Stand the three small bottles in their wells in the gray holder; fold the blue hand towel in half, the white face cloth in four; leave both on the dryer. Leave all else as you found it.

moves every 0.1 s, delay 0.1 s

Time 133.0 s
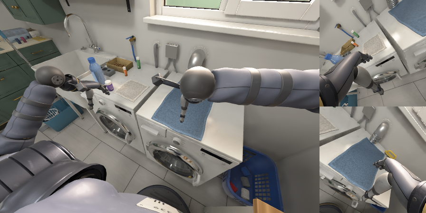C548 R527584324500600500538500592096t515488623i521606624m504606625r487607622l472604602e596532282 L421600353500600500462500408096t515512623i521394624m504394625r487393622l472396602e381593270 E523548

hold
E510500
E535499
E568499
E597498
E613498
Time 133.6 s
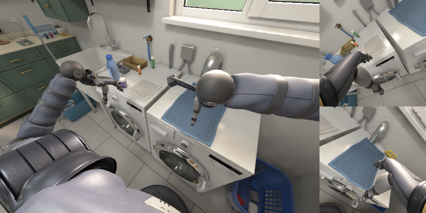C547 R548584315500600500558500581096t515488623i521606624m504606625r487607622l472604602e605532258 L452600368500600500442500419096t515512623i521394624m504394625r487393622l472396602e394593297 E536547

E611498
E590499
E556499
hold
hold
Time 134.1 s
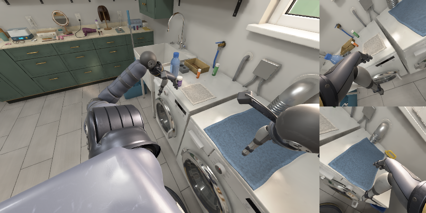C547 R580584287500600500587500549096t515488623i521606624m504606625r487607622l472604602e608532211 L515600375500600500413500451096t515512623i521394624m504394625r487393622l472396602e432593336 E561547

hold
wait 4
Lr500502500
Li501500500m501500500r500520501l501508504
Li502500500r501552487l503537506
Lm502500500r502563458l507561486
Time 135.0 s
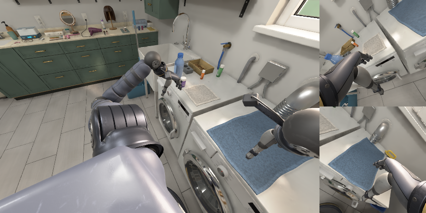C547 R580584286500600500588500548096t515488623i521606624m504606625r487607622l472604602e608532210 L517600375500600500412500452096t515512623i522395624m505394625r488417622l473408608e433593337 E562547

Li502500500r502543447l506554461
Lr502515460l505528455
Lr501501486l501504473
Lr500500498l500500491
Lr500500498
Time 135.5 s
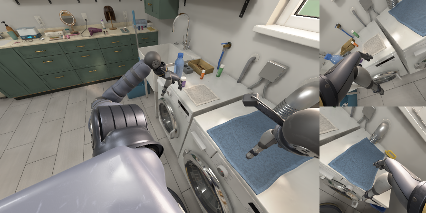C547 R580584286500600500588500548096t515488623i521606624m504606625r487607622l472604602e608532210 L517600375500600500412500452096t515512623i524395624m506394625r490460569l479461564e433593337 E562547

Rr500499500 Ll500500498
Ri501500500m501500500r500480501l501492504
Ri502500500m502500500r501448487l503463506 Lr500500498l500500498
Rr502437457l507439486 Ll500500498
Rr502457447l506446460
Ri501500500r502485460l505472455
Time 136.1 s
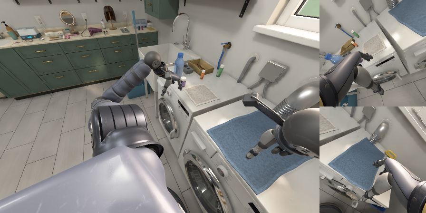C547 R580584286500600500588500548096t515488623i523606624m506606625r489541584l478544590e608532210 L517600375500600500412500452096t515512623i524395624m506394625r490460566l478461561e433593337 E562547

Rr501499486l501496473
Rr500500498l500500491
Rr500500498 L499499499t500496501i500507501m500504500
Rl500500498 L491495496t500488501i500515501m500512500
L481489492500501500500t500489501i500514501m500512500
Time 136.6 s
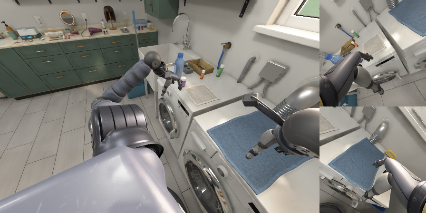C547 R580584286500600500588500548096t515488623i524605624m506606625r490540568l479538563e607532210 L515599374500600500412500452092t515508624i524402626m506398625r490460566l478461560e433594336 E562547

Rr500500498l500500498 L471483488t500487500i500511500m500512500
Rl500500498 L464479485500502500500t500495500i500504500m500505500
L462478485t500494500i500503500m500505500
L465479486500502501500t500497500i500499500m500501500e483496488
L473484489t500489500i500504500m500504500r500500499l501500498e479487490
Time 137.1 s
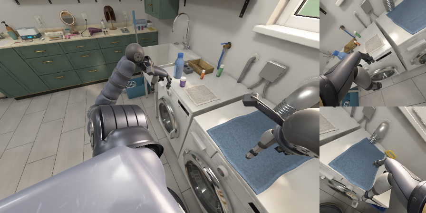C547 R580584286500600500588500548096t515488623i524605624m506606625r490540566l478539560e607532210 L497589367501600501411501455069t515495624i524413626m506410625r490460566l478461560e428597328 E562547

L481489492499501501500t500498500i500501500r500499500l501500499e483487493
L490494496t500491500i500504500m500505500r500500499l500500499e491493496
Lt500503500i500499500m500501500r500500501e497497499
hold
Ll500500501
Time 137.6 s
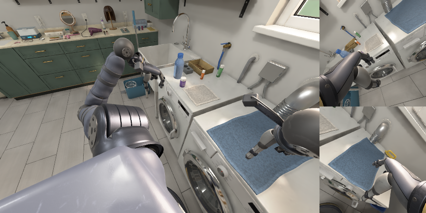C547 R580584286500600500588500548096t515488623i524605624m506606625r490540566l478539560e607532210 L492586365500600500410500456062t515490624i524414626m506414625r490460566l478461559e423594326 E562547

hold
B500500504
B500500512
B500500521
B500500530
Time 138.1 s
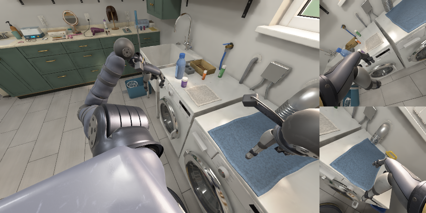C547 R580584286500600500588500548096t515488623i524605624m506606625r490540566l478539560e607532210 L492586365500600500410500455064t515492624i524414626m506414625r490460566l478461560e423594326 E562547

L499500500 B500500538
R499500501 L499500500 B500500545
L499500500 B500500551
L499500500 B500500558
B500500564
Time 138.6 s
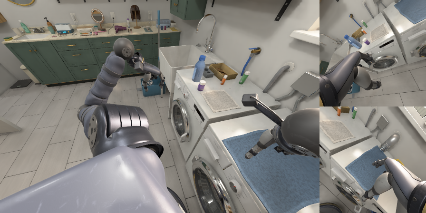C547 R580584287500600500588500548096t515488623i524605624m506606625r490540566l478539560e607532210 L492586365500600500410500455064t515492624i524414626m506414625r490460566l478461560e423594326 E562547

L499500500 B500500569
B500500572
B500500576
B500500579
B500500581
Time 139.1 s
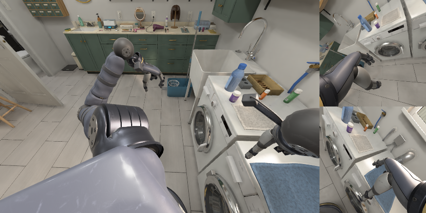C547 R580584287500600500588500548096t515488623i524605624m506606625r490540566l478539560e607532210 L492586365500600500410500455064t515492624i524414626m506414625r490460566l478461560e423594326 E562547

B500500582
B500500582
B500500581
B500500579
B500500576
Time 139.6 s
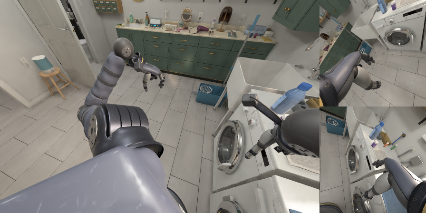C547 R580584287500600500588500548096t515488623i524605624m506606625r490540566l478539560e607532210 L492586365500600500410500455064t515492624i524414626m506414625r490460566l478461560e423594326 E562547

B500500572
B500500568
B500500563
B500500557
B500500550
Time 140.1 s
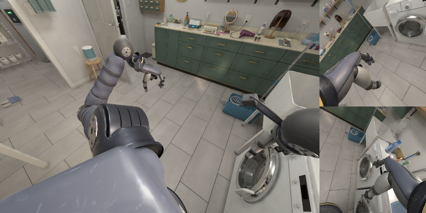C547 R580584287500600500588500548096t515488623i524605624m506606625r490540566l478539560e607532210 L492586365500600500410500455064t515492624i524414626m506414625r490460566l478461560e423594326 E562547

B500500543
B500500536
L501500499 B500500528
B500500519
R501500499 L501500500 B500500511
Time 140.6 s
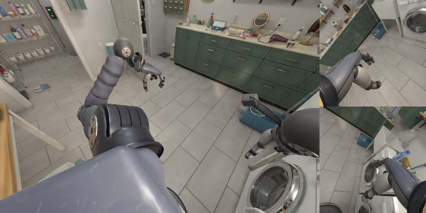C547 R580584287500600500588500548096t515488623i524605624m506606625r490540566l478539560e608532210 L492586365500600500410500455064t515492624i524414626m506414625r490460566l478461560e423594326 E562547

L502500500 B502500504
B509500500
B520500499
R503501501 B532500499
B543500500
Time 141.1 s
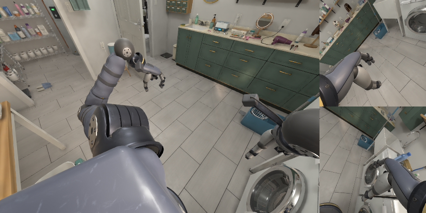C547 R581584286500600500588499548096t515488623i524605624m506606625r490540566l478539560e609532210 L493586365500600500410500455064t515492624i524414626m506414625r490460566l478461560e424594327 E562547

B551500500
B558500500
B562500500
B564500500
B563500500
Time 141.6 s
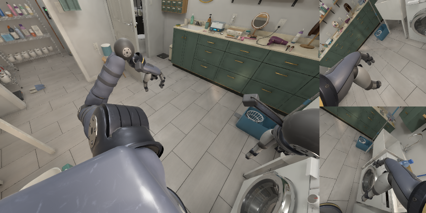C547 R580584286500600500588500548096t515488623i524605624m506606625r490540566l478539560e608532210 L492586365500600500410500455064t515492624i524414626m506414625r490460566l478461560e423594326 E562547

B561500500
B556500500
B548500500
L498499499 B539500500
B529500500
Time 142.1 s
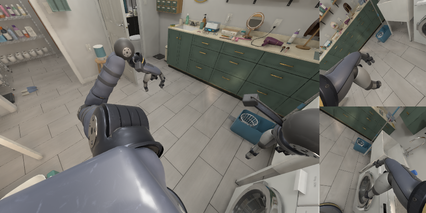C547 R580584286500600500588500548096t515488623i524605624m506606625r490540566l478539560e607532209 L492586365499600500410499455064t515492624i524414626m506414625r490460566l478461560e422594326 E562547

B517500500
hold
B500500496
B500500490
B500500482
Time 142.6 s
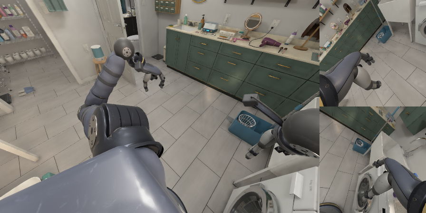C547 R581584286500600500588500548096t515488623i524605624m506606625r490540566l478539560e608532210 L492586365500600500410500455064t515492624i524414626m506414625r490460566l478461560e424594327 E562547

B500500476
L503500500 B500500470
B500500464
R499499498 B500500458
B500500452
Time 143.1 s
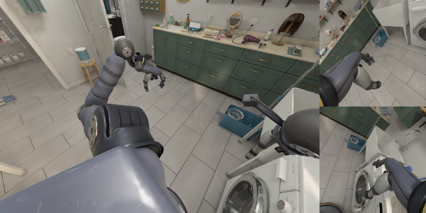C547 R580584286500600500588500548096t515488623i524605624m506606625r490540566l478539560e608532210 L493586365500600500410500455064t515492624i524414626m506414625r490460566l478461560e424594326 E562547

L501500500 B500500447
B500500442
B500500438
B500500433
R501500499 B500500429
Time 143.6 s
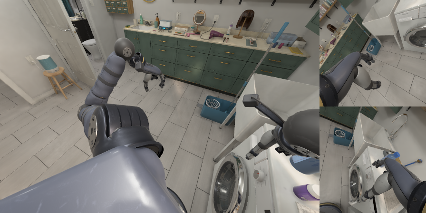C547 R580584286500600500588500548096t515488623i524605624m506606625r490540566l478539560e608532209 L493586365500600500410500455064t515492624i524414626m506414625r490460566l478461560e424594326 E562547

L501500500 B500500426
B500500423
B500500421
B500500419
B500500417
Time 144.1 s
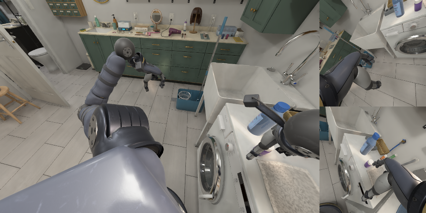C547 R581584286500600500588500548096t515488623i524605624m506606625r490540566l478539560e608532209 L493586365500600500410500455064t515492624i524414626m506414625r490460566l478461560e423594326 E562547

B500500416
B500500416
B500500416
B500500416
B500500417
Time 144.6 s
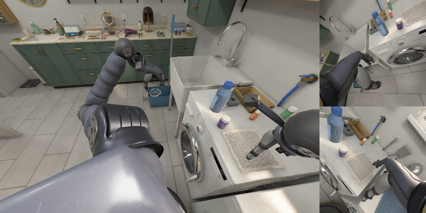C547 R581584286500600500588500548096t515488623i524605624m506606625r490540566l478539560e608532209 L493586365500600500410500455064t515492624i524414626m506414625r490460566l478461560e423594327 E562547

B500500419
B500500421
B500500423
B500500426
B500500430
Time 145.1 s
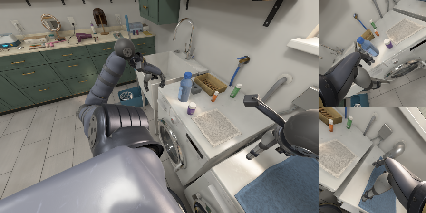C547 R581584286500600500588500548096t515488623i524605624m506606625r490540566l478539560e608532209 L493586365500600500410500455064t515492624i524414626m506414625r490460566l478461560e423594327 E562547

B500500435
B500500439
B500500443
R499500500 B500500448
B500500454
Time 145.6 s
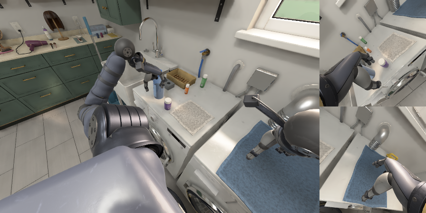C547 R581584286500600500588500548096t515488623i524605624m506606625r490540566l478539560e608532209 L493586365500600500410500455064t515492624i524414626m506414625r490460566l478461560e423594327 E562547

L499500500 B500500460
R500500501 B500500466
L499500500 B500500472
B500500478
R499500500 B500500484
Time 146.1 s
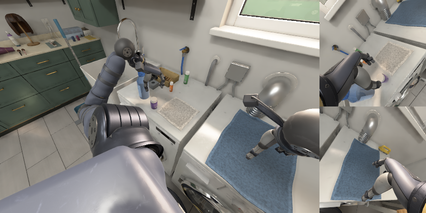C547 R581584286500600500588500548096t515488623i524605624m506606625r490540566l478539560e608532210 L493586365500600500410500455064t515492624i524414626m506414625r490460566l478461560e423594326 E562547

R499500501 L499500500 B500500491
hold
L499500500
hold
hold
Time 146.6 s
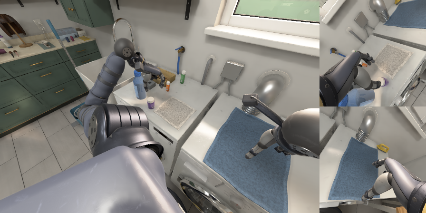C547 R580584286500600500588500548096t515488623i524605624m506606625r490540566l478539560e608532210 L492586365500600500410500455064t515492624i524414626m506414625r490460566l478461560e423594326 E562547

L497507503
L493516508500499500500
L490526512500498500500
L489532514500498500500
L489534512500498500500
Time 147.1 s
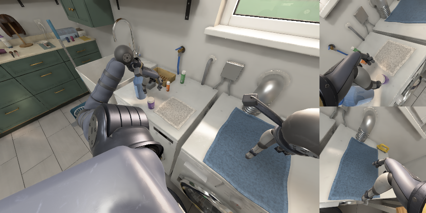C547 R580584286500600500588500548096t515488623i524605624m506606625r490540566l478539560e608532210 L488596369500600500411500454064t515492624i524414626m506414625r490460566l478461560e422599319 E562547

L491531510
L494524507501499500500
L497517503
L499509501
hold
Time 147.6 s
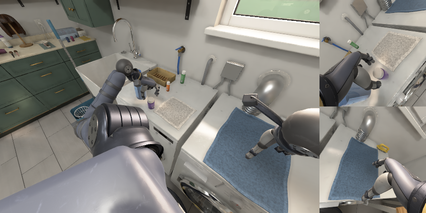C547 R580584286500600500588500548096t515488623i524605624m506606625r490540566l478539560e608532210 L486608373500600500412500452064t515492624i524414626m506414625r490460566l478461560e422603312 E562547

L500500500
hold
L500501499t500496500i500503500m500504500
L501508499t500495500i500504500m500505500
L501515500499500500500t500495500i500504500m500505500
L500517501t500496500i500504500m500505500
L500514500t500496500i500505500m500505500
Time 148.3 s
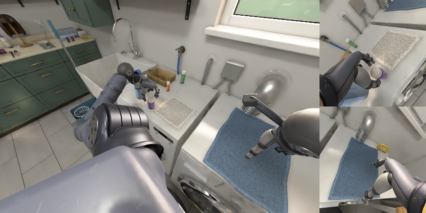C547 R580584286500600500588500548096t515488623i524605624m506606625r490540566l478539560e608532210 L486613373500600499412500452054t515487624i524418626m506419625r490460566l478461560e422605310 E562547

L500508499t500496500i500505500m500505500
L500502500t500496500i500505500m500505500
Lt500496500i500506500m500505500
Lt500496500i500506500m500505500
Lt500496500i500506500m500505500
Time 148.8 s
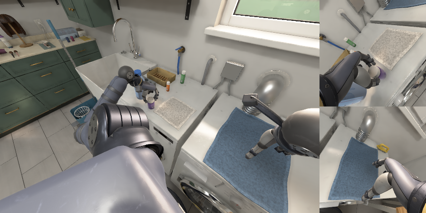C547 R580584286500600500588500548096t515488623i524605624m506606625r490540566l478539560e608532210 L486615373500600499412500452040t515482624i524427626m506427625r490460566l478461560e422606309 E562547

Lt500496500i500506500m500505500
Lt499500500i500506500m501500500
Li500506500
Lt500495499i500502499m500503499r500500499l501500499
Lt501488498i499503498m500506498r500500497l501499498
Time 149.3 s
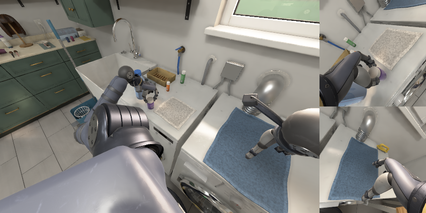C547 R580584286500600500588500548096t515488623i524605624m506606625r490540566l478539560e608532210 L486615373500600500412500452036t515482625i524433626m507429625r490460566l478461560e422606309 E562547

Li499502499l501500497
Li499504499r500500497
L501499500t501489498i499505499m500505499r500500497l501500497
L503491504r500500497
L506482511t501489498m499506498r500500497l500500498
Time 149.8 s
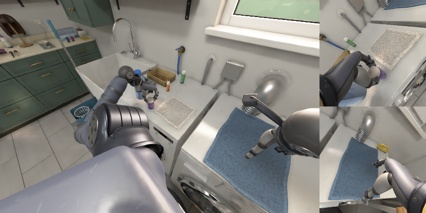C547 R580584286500600500588500548096t515488623i524605624m506606625r490540566l478539560e608532210 L486614373500600499412500452034t515479624i524432625m507429625r490460562l479461556e422605310 E562547

L512479523i499506499r500500497l500500498
L518481535t501488498m500507498l500500498
L521485542t501486497i499507498m500507498r500499497l500499498
L522489544t501485497l500499498
L518491546
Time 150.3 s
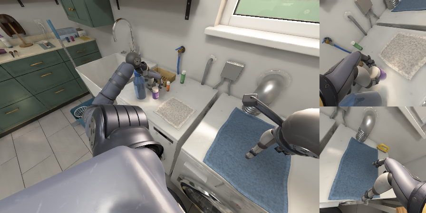C547 R580584286500600500588500548096t515488623i524605624m506606625r490540566l478539560e607532210 L495605392500600499412499452033t515479624i523432625m506430625r491460558l479460552e428595331 E562547

L513491547m500507498r499499499l500499499
L502491548l500499499
L491491548
L479492544502499499500r500498499l500499499e506477516
L470492539
